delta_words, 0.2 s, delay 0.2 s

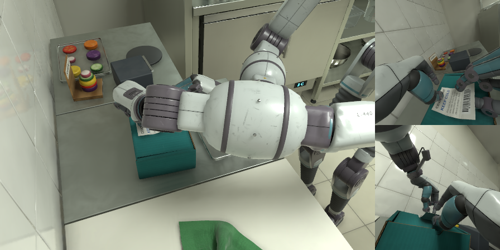R -46 559 616, -86 46 -21, -49 -86 15, 8, tips 20 38 153, 24 78 155, 9 54 92. L -144 567 605, -12 93 33, 72 31 -61, 11, tips 21 -37 154, 23 -81 155, 8 -54 93. Base. Camera 670, -1 71 71, 100 1 0

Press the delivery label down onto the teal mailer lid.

R right 9 away 3 tipaway 0 close 1t500501500i500500500m500500500 L down 8 tipaway 0 open 12t500512501i499500500m500500500 B500500500
